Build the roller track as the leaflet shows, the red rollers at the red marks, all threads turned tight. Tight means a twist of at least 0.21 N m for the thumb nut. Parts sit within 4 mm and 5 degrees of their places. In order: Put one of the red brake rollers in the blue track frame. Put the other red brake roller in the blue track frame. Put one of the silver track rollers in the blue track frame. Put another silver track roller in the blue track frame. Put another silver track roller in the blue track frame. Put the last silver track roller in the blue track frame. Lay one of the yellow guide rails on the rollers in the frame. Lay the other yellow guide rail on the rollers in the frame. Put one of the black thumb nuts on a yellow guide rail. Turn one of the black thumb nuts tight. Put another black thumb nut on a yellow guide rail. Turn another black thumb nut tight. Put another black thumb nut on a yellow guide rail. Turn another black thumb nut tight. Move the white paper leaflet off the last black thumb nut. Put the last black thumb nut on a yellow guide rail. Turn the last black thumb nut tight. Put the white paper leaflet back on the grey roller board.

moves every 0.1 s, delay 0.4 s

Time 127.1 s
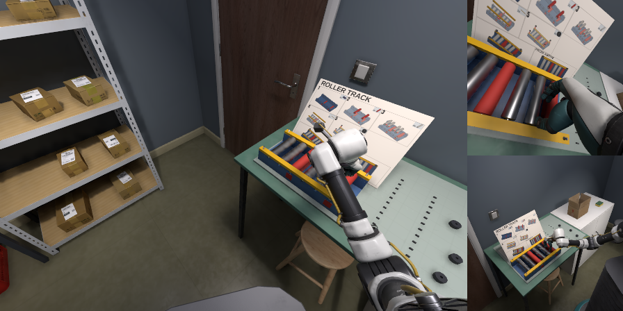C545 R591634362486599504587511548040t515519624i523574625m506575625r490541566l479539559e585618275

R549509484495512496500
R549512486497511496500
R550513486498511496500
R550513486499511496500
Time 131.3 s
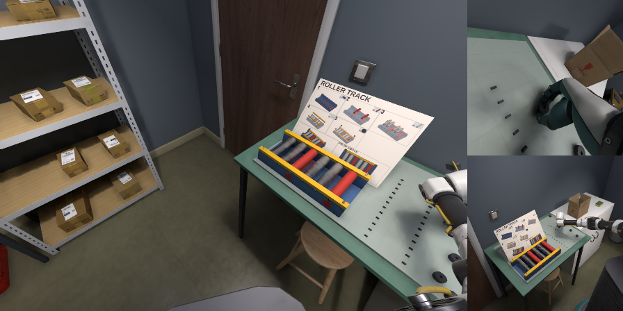C545 R686656326500600500595500468022t514527625i524564626m506565626r490541566l479539559e612593270

R483475508496494503500
R469479517494489505500i499492498r500500497l500500498
R459484523492485506500t501513497r500500497l500500498
R455487525492483507500
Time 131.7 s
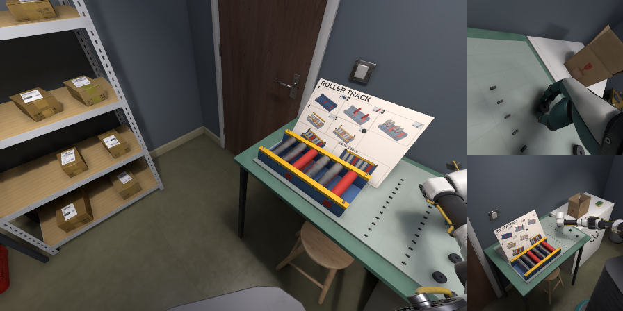C545 R686656326500600500595500468021t515529624i523565625m506565625r490541563l479539557e613592268

R454489525492483507500r500501497l500501498
R454487526493482506500
R453487525494482505500
R452485525495481505500r499501499l500501499
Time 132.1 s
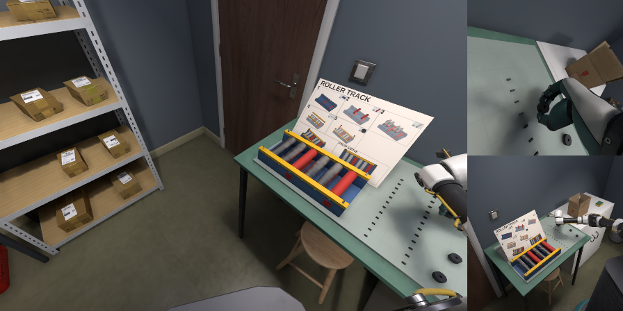C545 R678647331496600494598503478020t515529624i524564626m506565625r490541560l479540555e615588268

R451484524496481504500
R451483524497481504500
R450483524498481504500
R449483525499481504500
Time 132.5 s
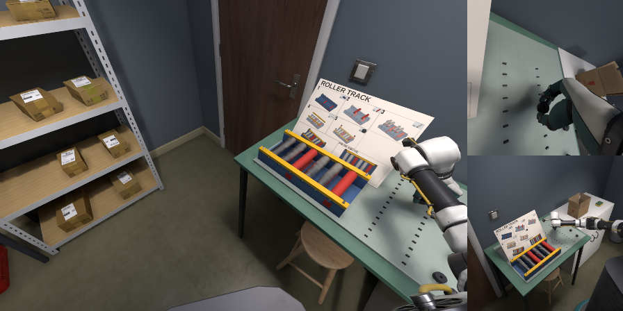C545 R658642342490598480599511505020t515529624i524564625m506565625r490541557l479541552e611593272

R450484524500481504500
R451486524500481504500
R451488523501481504500
R452491523502481504500
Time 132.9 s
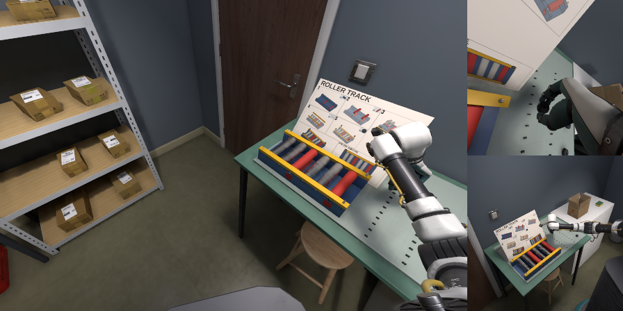C545 R638636352491596473593517532020t515529624i524564625m506565625r490542557l478542552e604599278

R453493522503481505500
R454496522504481505500
R455497522504481505500
R456499522504481505500
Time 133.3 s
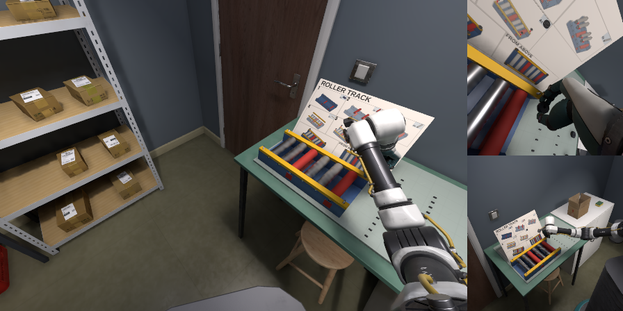C545 R618631363494596471580522556020t515529624i524564625m506565625r490542557l478542552e593605287

R458500521504482505500
R459501520504482504500
R459501520504481504500
R458501520504481504500
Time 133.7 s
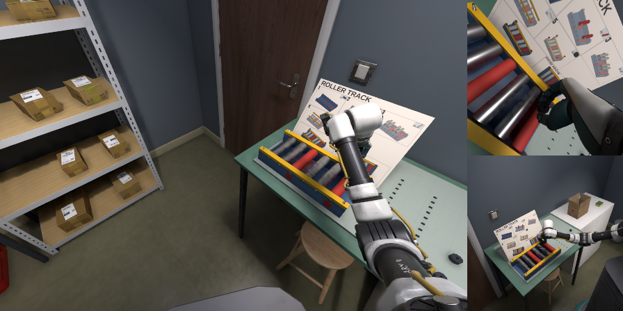C545 R599629372495596474561523576020t515529624i524564625m506565625r490542557l478542552e581609293

R459501519504481504500
R460501518505481504500
R461500518505481503500
R461499517505481502500
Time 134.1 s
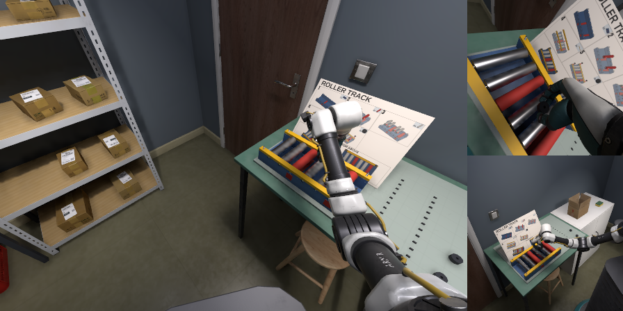C545 R583630382496597478537522590020t515529624i524564625m506565625r490542557l478542552e571611297

R461498517505481502500
R461497516506481502500
R462496515507482501500
R462496515507482501500
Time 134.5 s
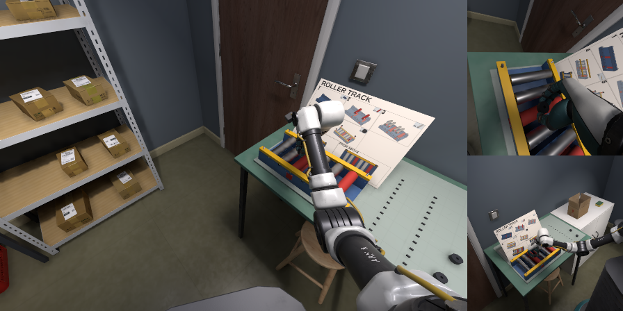C545 R568631389496598482513518597020t515529624i524564625m506565625r490542557l478542552e561611301

R462495514507481501500
R465497513507482500500
R472503510506486500500
R481510506504491500500
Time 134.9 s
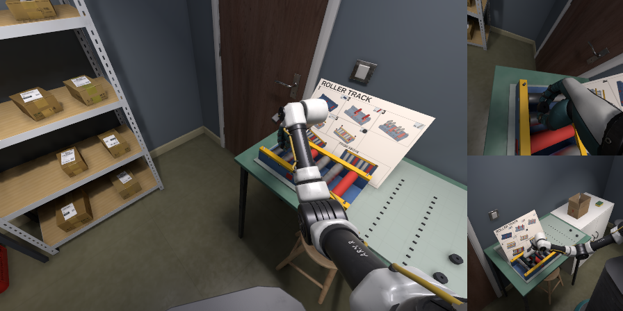C545 R551631398499599489483510598020t515529624i524564625m506565625r490542557l478542552e552609305

R491508502
R497502499501499500500
hold
hold
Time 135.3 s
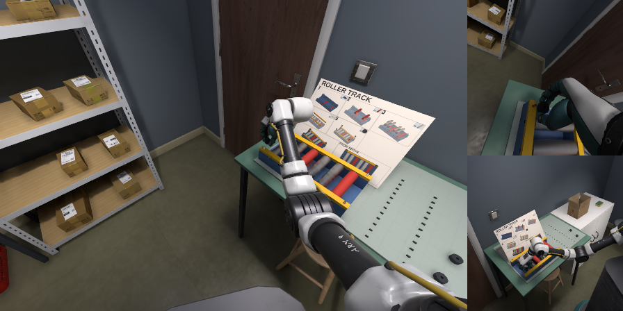C545 R538631404500600498461502592020t515529624i524564625m506565625r490542557l478542552e545606308

hold
hold
hold
R500498499
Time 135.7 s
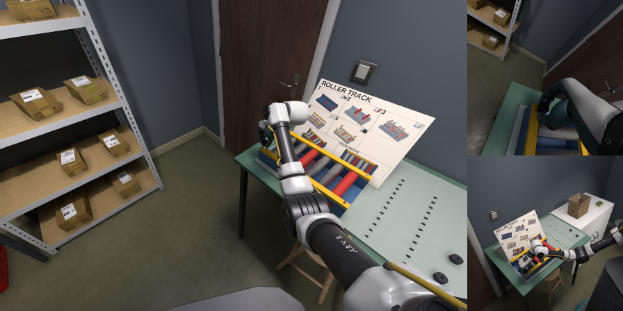C545 R535634405500600500456500590020t515529624i524564625m506565625r490542557l478542552e544606307

hold
R500498499
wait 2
R499500499
R500502499
R500503498
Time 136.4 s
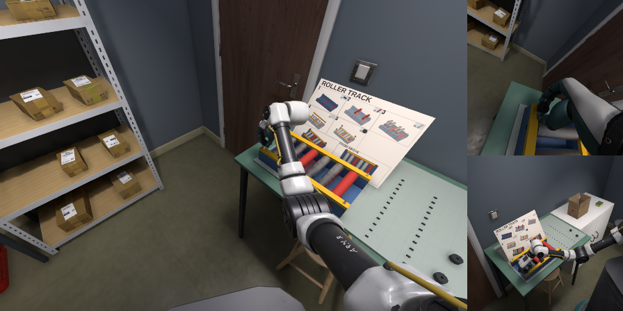C545 R535634405500600500456500590020t515529624i524564625m506565625r490542557l478542552e544606308

R499502498
R499502498
R499502499
R499502499
R499501499
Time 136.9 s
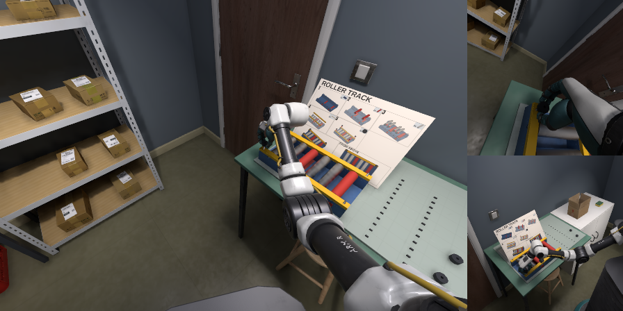C545 R536635405500600500456500590020t515529624i524564625m506565625r490542557l478542552e545606307

hold
hold
hold
R499501498
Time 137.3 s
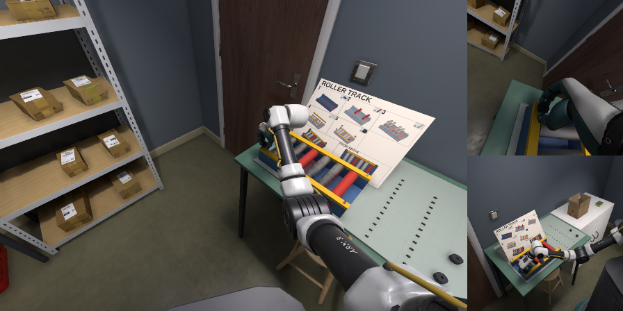C545 R535637405500600500456500590020t515529624i524564625m506565625r490542557l478542552e545607307

R499504498
hold
R499500499
hold
hold
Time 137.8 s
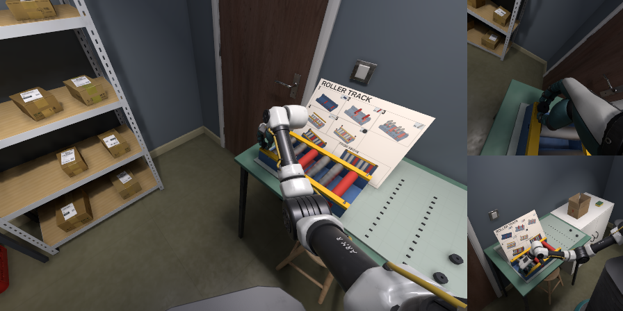C545 R535638405500600500456500590020t515529624i524564625m506565625r490542557l478542552e545607307

Rt501507498i500496499m500496499
Rt500499500i500499500m500499500
Rt500498500i500502500m500502500
Rt500496500i500505500m500504500
Rt500495500i500507500m500506500r500500502l500499501
Rm500505500r500499504
Rt500498500m500502500r500499503l501497504
Rr500499506
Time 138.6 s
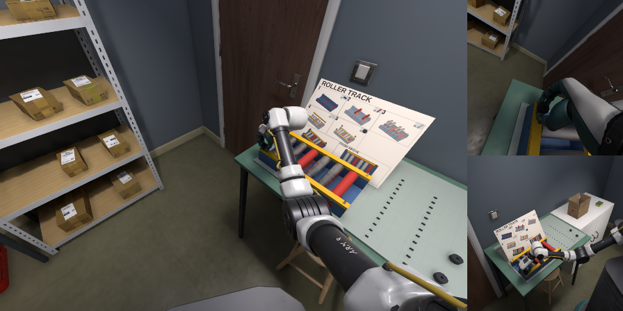C545 R535638405500600500456500590024t515527624i524565626m506566625r490542557l478542552e544607307

R494498493l501499505
R484498483r500499505l500500504
R489498482500500499500r500500502
R509498492r500500502l500500502
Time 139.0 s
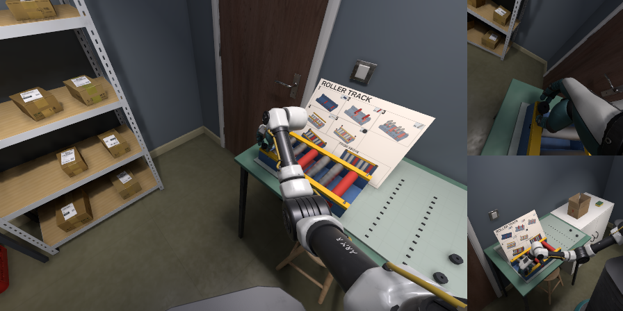C545 R535639405500600500456500590034t515523624i524571626m506571625r490541560l478540554e544607307

R528498506
R535499517
R527499521i500499500m498490498
R511499521m499495499
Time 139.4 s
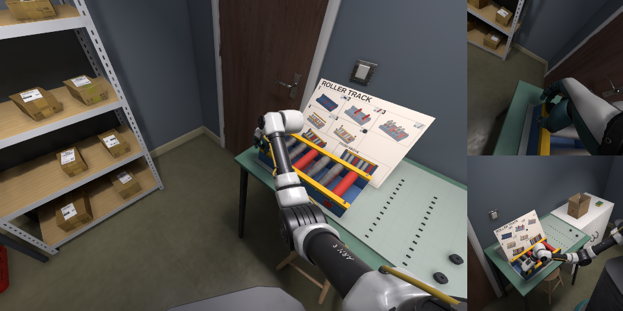C545 R532638400500600500456500590035t515523624i524571626m506573626r490540565l478539559e543611303

R488498514m500499499
R471497503m500501500
R464497490
R467497480
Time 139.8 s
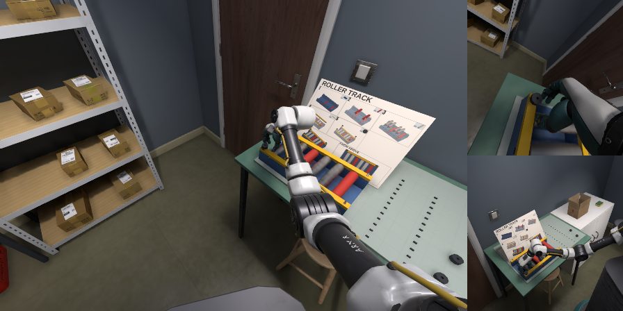C545 R543639407500600500456500590033t515523624i524572626m506570625r490541566l478539559e549606307

R476498476t507505500
R492498477t507507500
R512499484t502502500
R527499495
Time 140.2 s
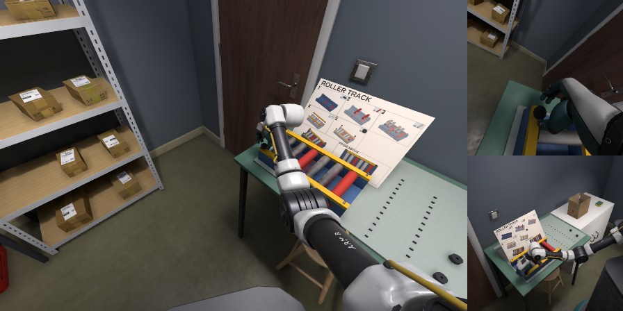C545 R533639407501600500456501590039t508517624i524571626m506570625r490541566l478539559e542604309

R533499507t499500500
R535499517
R525500520m499491498
R509499520i498494499m500497499
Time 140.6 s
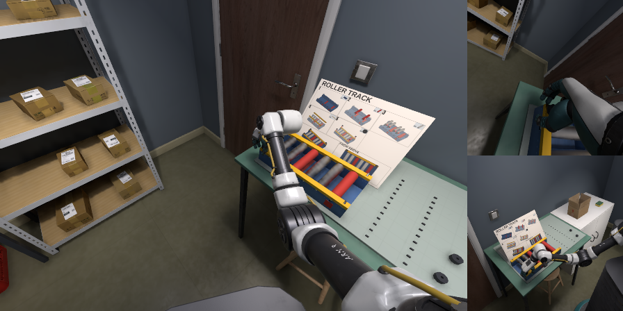C545 R532639400500600500456500590033t516523624i524571626m506571625r490541566l478539559e542611303

R488497513
R472496503m500501501
R465498491
R467498481i500501500
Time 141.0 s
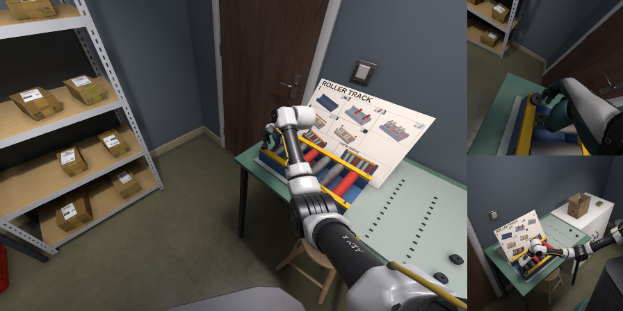C545 R543639407500600500456500590033t515523624i524571626m506570625r490541566l478539559e549606307

R475499475
R491499476t506507499
R511499484t501502500
R527498495
